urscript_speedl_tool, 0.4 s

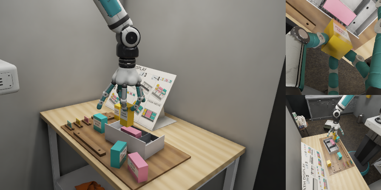R -50 308 785, -1 100 0, 52 1 -86, 35, tips 0 -26 146, 93 -30 143, 16 23 146, -13 18 144, -93 -30 144. Base. Camera 518, 1 32 95, 100 -4 0

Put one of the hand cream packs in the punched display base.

speedl(in_tool([0.112, 0.123, 0.034, 0.00, 0.00, 0.00]), a=5)
rq_move(222)
set_thumb([0.000, 0.000, 0.000])
set_index([-0.007, 0.003, 0.003])
set_middle([0.000, 0.000, 0.000])
set_ring([0.000, 0.000, 0.000])
set_little([0.008, 0.003, 0.003])
set_base([0.000, 0.000, 0.000])
